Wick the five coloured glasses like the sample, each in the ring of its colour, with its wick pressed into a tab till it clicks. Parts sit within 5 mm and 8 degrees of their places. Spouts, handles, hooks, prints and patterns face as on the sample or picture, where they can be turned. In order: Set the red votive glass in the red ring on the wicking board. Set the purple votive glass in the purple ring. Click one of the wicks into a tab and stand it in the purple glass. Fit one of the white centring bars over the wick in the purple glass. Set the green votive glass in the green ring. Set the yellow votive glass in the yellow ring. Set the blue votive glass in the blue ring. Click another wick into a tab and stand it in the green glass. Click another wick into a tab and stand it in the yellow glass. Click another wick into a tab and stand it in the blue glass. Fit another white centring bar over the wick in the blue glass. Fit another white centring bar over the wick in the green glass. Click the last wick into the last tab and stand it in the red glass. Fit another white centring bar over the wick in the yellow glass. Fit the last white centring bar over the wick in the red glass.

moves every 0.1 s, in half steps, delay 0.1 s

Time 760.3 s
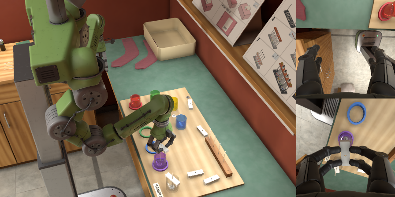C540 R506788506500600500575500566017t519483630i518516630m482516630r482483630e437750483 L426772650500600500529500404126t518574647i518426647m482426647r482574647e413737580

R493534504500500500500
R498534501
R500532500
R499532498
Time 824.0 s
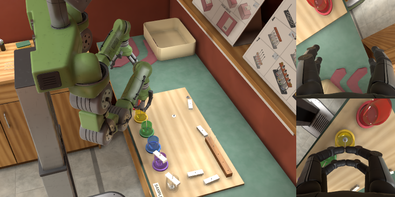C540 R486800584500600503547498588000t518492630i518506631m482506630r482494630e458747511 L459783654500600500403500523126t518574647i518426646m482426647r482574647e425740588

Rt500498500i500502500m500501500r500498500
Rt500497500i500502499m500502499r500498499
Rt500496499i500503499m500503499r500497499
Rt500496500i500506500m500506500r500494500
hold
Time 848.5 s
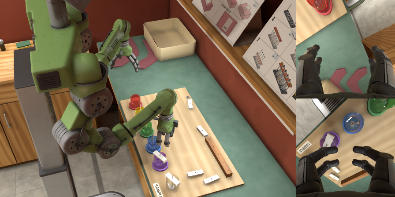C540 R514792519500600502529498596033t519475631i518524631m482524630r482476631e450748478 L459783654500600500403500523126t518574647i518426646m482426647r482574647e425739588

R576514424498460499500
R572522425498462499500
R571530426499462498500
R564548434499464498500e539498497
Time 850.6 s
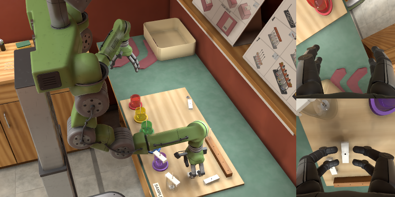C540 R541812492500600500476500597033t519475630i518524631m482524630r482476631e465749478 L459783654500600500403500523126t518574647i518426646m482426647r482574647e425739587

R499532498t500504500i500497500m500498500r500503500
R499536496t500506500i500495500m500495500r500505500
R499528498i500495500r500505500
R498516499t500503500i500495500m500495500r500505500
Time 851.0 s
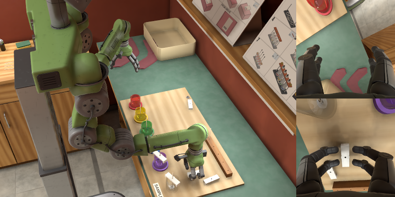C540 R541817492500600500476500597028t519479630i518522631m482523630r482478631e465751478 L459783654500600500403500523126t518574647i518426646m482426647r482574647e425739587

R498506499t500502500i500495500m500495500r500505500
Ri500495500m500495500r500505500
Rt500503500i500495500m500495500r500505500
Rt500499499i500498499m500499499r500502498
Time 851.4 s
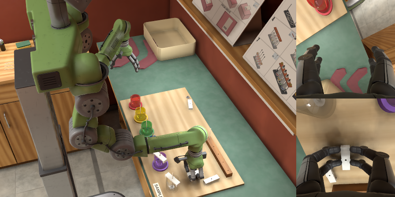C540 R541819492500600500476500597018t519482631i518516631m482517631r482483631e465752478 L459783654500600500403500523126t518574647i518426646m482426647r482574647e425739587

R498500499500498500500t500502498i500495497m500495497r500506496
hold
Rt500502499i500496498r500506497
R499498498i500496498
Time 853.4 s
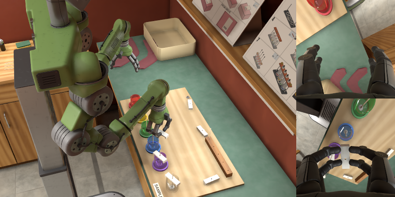C540 R500785531501600500569499572017t519483630i518515630m482515630r482483631e448745478 L459783654500600500403500523126t518574647i518426646m482426647r482574647e425739588

R470506527502514501500
R488504510
hold
R497500497501500502500
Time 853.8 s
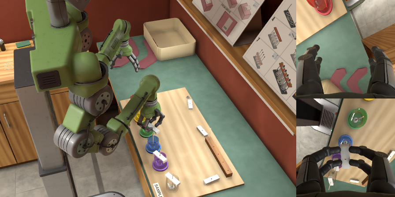C540 R495786536501600500575499566017t519483630i518515630m482515630r482483631e448746479 L459783654500600500403500523126t518574647i518426646m482426647r482574647e425739588

hold
hold
hold
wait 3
R501518498500502500500
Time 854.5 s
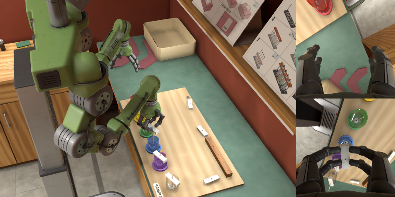C540 R495786536500600500575500566017t519483630i518515630m482515630r482483631e448746479 L459783654500600500403500523126t518574647i518426646m482426647r482574647e425739588

R501536498499504498500
R501544498
R499540498
R499536498
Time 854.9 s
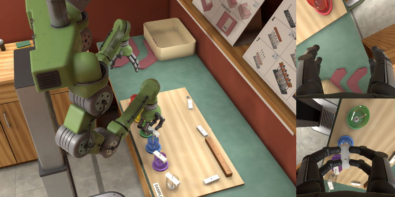C540 R495792536501600500576500565017t519483630i518515630m482515630r482483631e448749479 L459783654500600500403500523126t518574647i518426646m482426647r482574647e425739588

R499534498
R497534497
R499532496
R499532496
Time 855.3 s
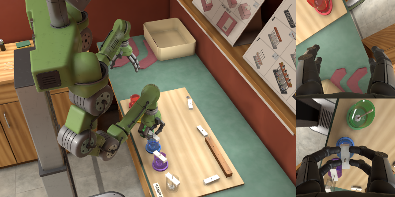C540 R495799536501600500576500565017t519483630i518515630m482515630r482483631e447753478 L459783654500600500403500523126t518574647i518426646m482426647r482574647e425739588

R499528498t500503499i500493497m500493496r500509495
R499518498t500501500i500498499m500498499r500503499
Rt500499500i500501500m500501500r500499500
Rt500498500
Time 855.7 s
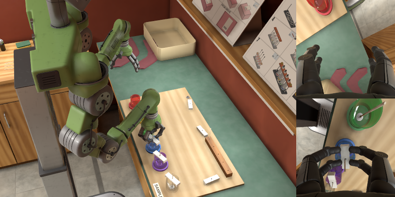C540 R496805536501600500576500565017t519483630i518515630m482516630r482483630e447755477 L459783654500600500403500523126t518574647i518426646m482426647r482574647e425739588

Rt500497500i500503500m500502500r500497500
Rt500497500i500503500m500503500r500497500
Rt500495500i500507500m500507500r500494500
Ri500507500m500507500r500494500
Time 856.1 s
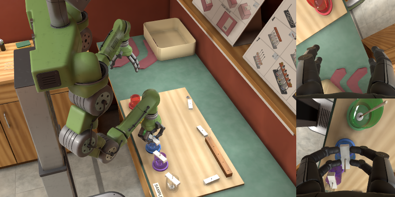C540 R496805536501600500576500565022t519480630i518517630m482517630r482481631e447756477 L459783654500600500403500523126t518574647i518426646m482426647r482574647e425739588

R498498499r500496500
hold
hold
hold
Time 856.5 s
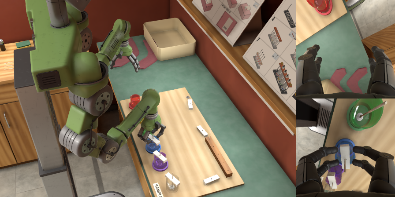C540 R496805536501600500576500565033t519476630i518524630m482524630r482476631e447756477 L459783654500600500403500523126t518574647i518426646m482426647r482574647e425739588

Rt500500501
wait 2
R499478496500498500500
R502454493500494500500
R515442485500486500500
R532446472500478500500
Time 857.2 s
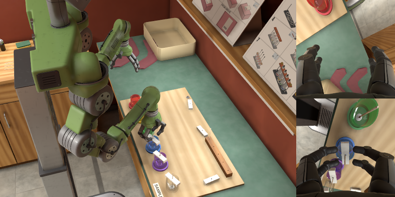C540 R496799535501600500574499567033t519476631i518524630m482524630r482476631e447754478 L459783654500600500403500523126t518574647i518426646m482426647r482574647e425739588

R553460454500468500500
R572476440500462500500
R581496433500458500500
R584508430498454501500e525482507 Le500502500
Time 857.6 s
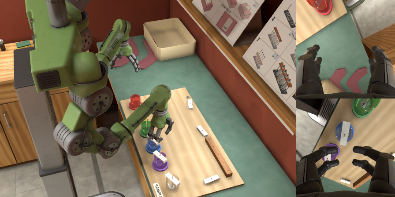C540 R510793524500600501554499584033t519476631i518524630m482524630r482476631e450748479 L459783654500600500403500523126t518574647i518426646m482426647r482574647e425739588

R586514430498452499500e531484506 Le500504500
R584518430499452498500
R584520430499450498500
R584518430499450498500
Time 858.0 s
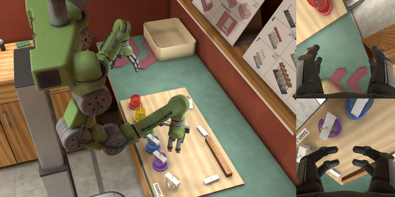C540 R527796510499600501522500597033t519476631i518524630m482524630r482476631e458746480 L459783654500600500403500523126t518574647i518426646m482426647r482574647e425740588

R586518430499450498500
R584520430499452496500
R585522432499454496500
R583524433499456498500
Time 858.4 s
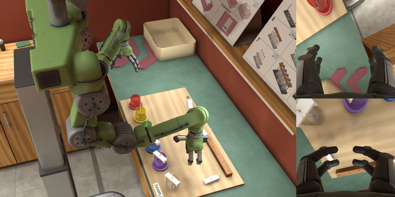C540 R543800498500600501492499600033t519476631i518524630m482524630r482476631e467745480 L459783654500600500403500523126t518574647i518426646m482426647r482574647e425740588

R580530436499458498500
R573536442499462498500
R553542458499472498500
R530540475499482496500
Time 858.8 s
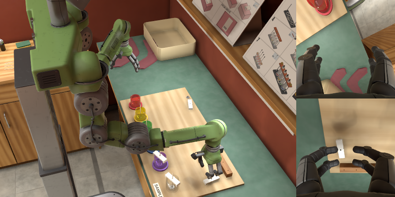C540 R560807485499600501464499593033t519476631i518524630m482524630r482476631e483742478 L459783654500600500403500523126t518574647i518426646m482426647r482574647e425740588

R510530491499490496500
R501514498
hold
hold
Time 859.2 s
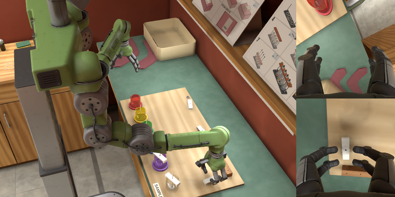C540 R561811484500600500459500591033t519476631i518524630m482524630r482476631e484744477 L459783654500600500403500523126t518574647i518426646m482426647r482574647e425740588

hold
hold
hold
hold
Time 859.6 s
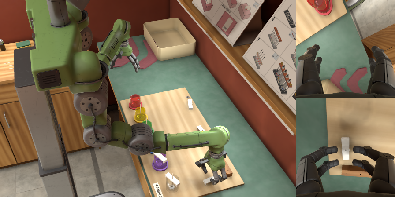C540 R561812484501600500459500591033t519476631i518524630m482524630r482476631e484744477 L459783654500600500403500523126t518574647i518426646m482426647r482574647e425740588

hold
R498516499501500502500e504516501
R498532499t500503500i500497500m500498500r500503500e506518500
R498538499t500505500i500495500m500495500r500505500
R500526500r500505500
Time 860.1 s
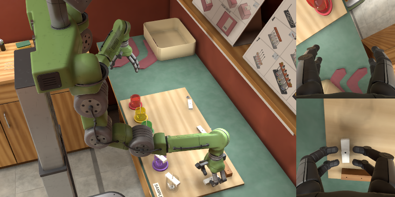C540 R561816484500600500459500591030t519477631i518523630m482523630r482477631e484746477 L459783654500600500403500523126t518574647i518426646m482426647r482574647e425741588

R496518499t500503500i500495500m500495500r500505500
Rt500502500i500495500m500495500r500505500
Rt500502499i500495500r500505500
Rt500503499i500495500m500495500r500505500
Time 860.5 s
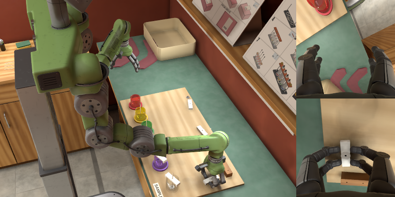C540 R561819484500600500459500591019t519482631i518517631m482517630r482483631e484747478 L459783654500600500403500523126t518574647i518426646m482426647r482574647e425741588

Rt500504500i500500501m500501500r500500499
Rt500500499i500497499m500497499r500503498
R498498501t500501499i500495497m500495497r500506497
R498486501500498500500
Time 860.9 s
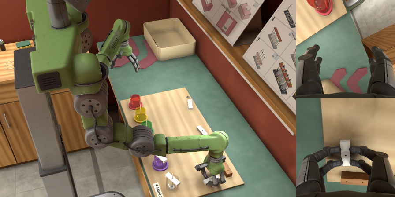C540 R561818484500600500459500591017t519483630i518515631m482517630r482484630e485747478 L459783654500600500403500523126t518574647i518426646m482426647r482574647e425741588

R498464501500494500500t500502499i500495497
R493434506500482500500i500494497m500494497r500507496
R482414516500470500500t500503498r500508496
R466410533500460500500t500504498i500493497m500493497r500509496
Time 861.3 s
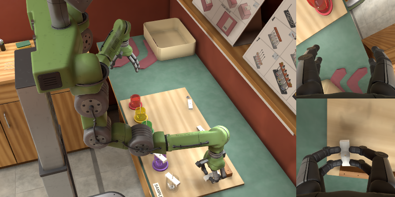C540 R560810485500600500452500588017t519482630i518515630m482516630r482484631e484745478 L459783654500600500403500523126t518574647i518426646m482426647r482574647e425741588

R452418549500454500500i500492496m500492496r500510495
R439434563501452502500t500505497i500491495r500511494
R431452573501450502500i500490495m500491495
R425470579499448502500
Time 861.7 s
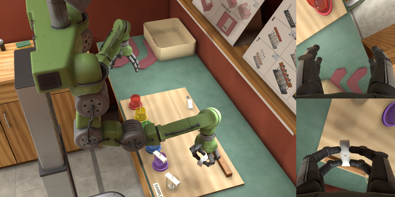C540 R550794496501600500427500568017t519483630i518515630m482516630r482484631e476741480 L459783654500600500403500523126t518574647i518426646m482426647r482574647e425741588

R423480580501446502500
R421484581501444502500
R421486581501444502500
R421486581501444502500
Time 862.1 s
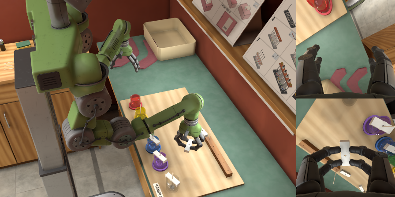C540 R535790512500600500407501536017t519483630i518515630m482516630r482484631e465739483 L459783654500600500403500523126t518574647i518426646m482426647r482574647e425741588

R421488581501444502500
R423486580502446501500e476502509
R423488580502446501500e480506510
R423486580502446501500e485502513
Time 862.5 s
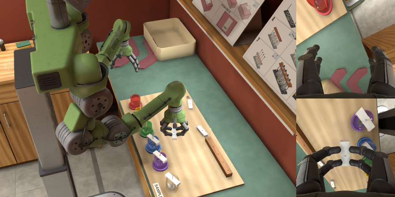C540 R519787529500600499400500498017t519483630i518515630m482516630r482484631e458739484 L459783654500600500403500523126t518574647i518426646m482426647r482574647e425741588

R421486581501446502500
R422486578501450502500
R423488580501452502500
R422492578502454501500
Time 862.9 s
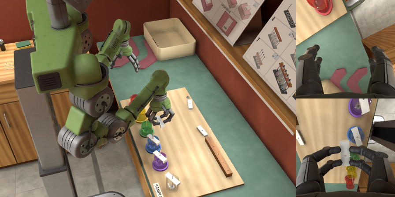C540 R502785548500600499409499458017t519483630i518515630m482516630r482484631e455738489 L459783654500600500403500523126t518574647i518426646m482426647r482574647e426741588

R424494578502456501500
R436502562502466501500
R453506547502476501500
R474508524502486501500
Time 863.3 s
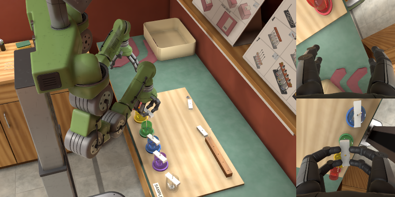C540 R490785560500600499422499438017t519483630i518515630m482516630r482484631e455737493 L459783654500600500403500523126t518574647i518426646m482426647r482574647e426741588

R491506507
hold
hold
R498500499500500500500m500491496r500512493
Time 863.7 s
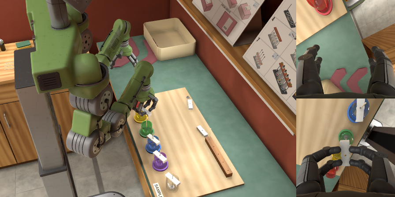C540 R488786563500600500424500435017t519483630i518515630m482516630r482484631e454738495 L459783654500600500403500523126t518574647i518426646m482426647r482574647e425741588

R498500499
hold
hold
hold
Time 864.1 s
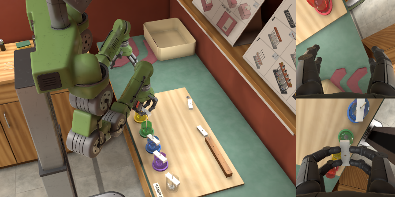C540 R488786563500600500424499434017t519483630i518515630m482516630r482484630e454738495 L459783654500600500403500523126t518574647i518426646m482426647r482574647e425741588

hold
R499498496
R499498496
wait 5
R503508489
R507516481
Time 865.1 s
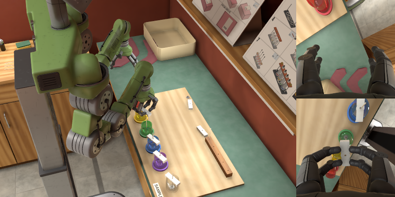C540 R488786563500600500424499434017t519483630i518515630m482516630r482484630e454738495 L459783654500600500403500523126t518574647i518426646m482426647r482574647e425741588

R509526479499502498500
R506530486
R502532491
R501534496502500499500
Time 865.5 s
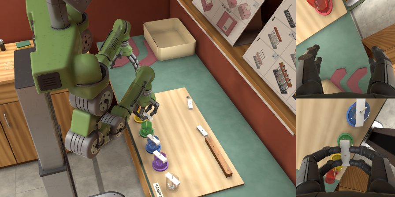C540 R489792559500600499424500435017t519483630i518515630m482516630r482484630e454741492 L459783654500600500403500523126t518574647i518426646m482426647r482574647e425741588

R499532498
R498532499
R498532499
R499532498
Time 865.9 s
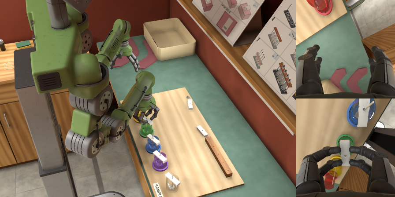C540 R489799560500600500424500435017t519483630i518515630m482516630r482484630e453744492 L459783654500600500403500523126t518574647i518426646m482426647r482574647e425741588

R499530498t500504499
R499528496t500503499i500492496m500493497r500510495
R497518497t500501499i500497499m500498499r500503498
Rt500499500i500501500m500501500r500499500
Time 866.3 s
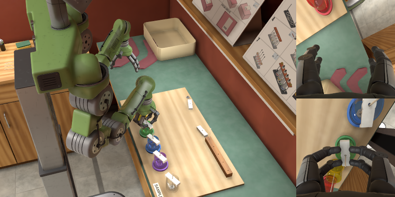C540 R489805559500600500424500435017t519483630i518515630m482516630r482484631e453746491 L459783654500600500403500523126t518574647i518426646m482426647r482574647e425741588

Rt500498500
Rt500497500i500503500m500503500r500498500
Rt500497500i500503500m500503500r500497500
Rt500494500i500508500m500507500r500493500
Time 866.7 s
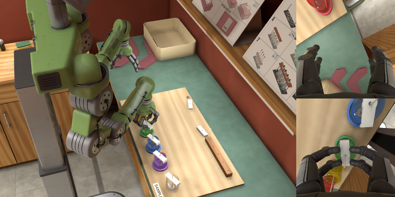C540 R489805560500600500424500435022t519480630i518517630m482518630r482482630e453747491 L459783654500600500403500523126t518574647i518426646m482426647r482574647e425741588

hold
Rt500497500r500495500
hold
hold
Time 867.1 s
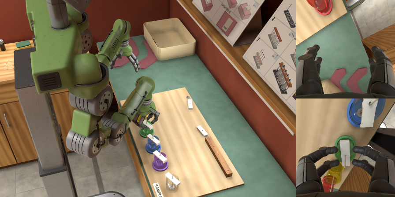C540 R489805560500600500424500435033t519475630i518524631m482524630r482476630e453747491 L459783654500600500403500523126t518574647i518426646m482426647r482574647e426741588

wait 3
R499482498 L513486488500510500500
R499462498 L531474477500522500500
R499442498 L557474459502538499500
R499436496 L576484445500550500500
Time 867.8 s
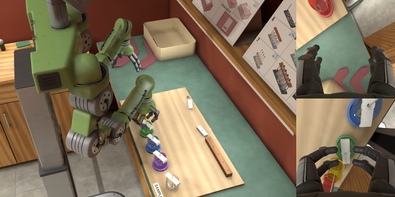C540 R489801560500600500424501435033t519475630i518524631m482524630r482476630e453746491 L462781652500600500405500530126t518574647i518426646m482426647r482574647e426739587

R499442498 L590490437500558500500
R499458498 L592494437500560500500
R499478498 L590500437499560498500
L583506441499554498500
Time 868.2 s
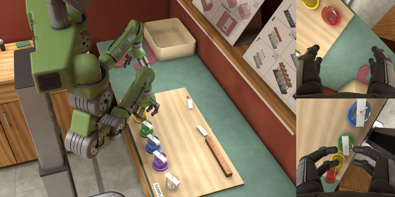C540 R489790560500600500424501435033t519475630i518524631m482524630r482476630e454741492 L482779639499600500426499568126t518574647i518426646m482426647r482574647e432737585

L562512455499540498500
L541518470499526498500
L518512484499514498500
hold
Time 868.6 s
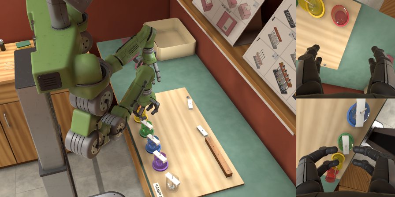C540 R490789560500600500424500435033t519475630i518524631m482524630r482476630e454740492 L494782631499600500446500584126t518574647i518426646m482426647r482574647e436738585

hold
hold
hold
B500504500
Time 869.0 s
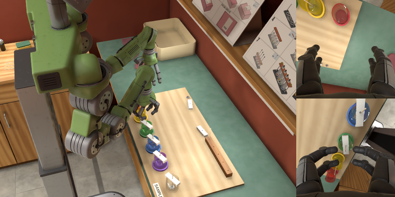C540 R489789560500600500424500435033t519475630i518524631m482524630r482476630e454740492 L494782631500600500447500585126t518574647i518426646m482426647r482574647e435738584

B500512500
B500522500
B500531500
R494500508 B500540500
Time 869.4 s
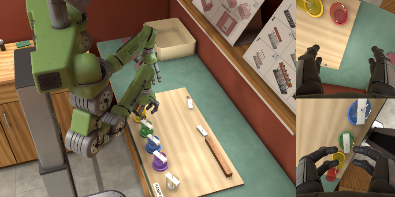C540 R489789562500600501424501435033t519475630i518524631m482524630r482476630e453740496 L493781634500600501447499585126t518574647i518426646m482426647r482574647e434738589

B500547501
B500553501
L498500501 B500557501
B500560500
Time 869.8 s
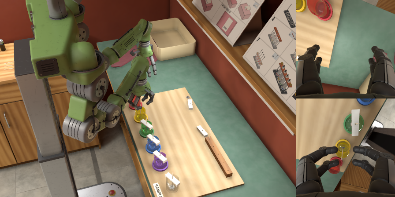C540 R483789581500600500424500435033t519475630i518524631m482524630r482476630e447740514 L487782653500600500447500585126t518574647i518426646m482426647r482574647e429738606

B500561500
B500561500
B500560501
B500558501
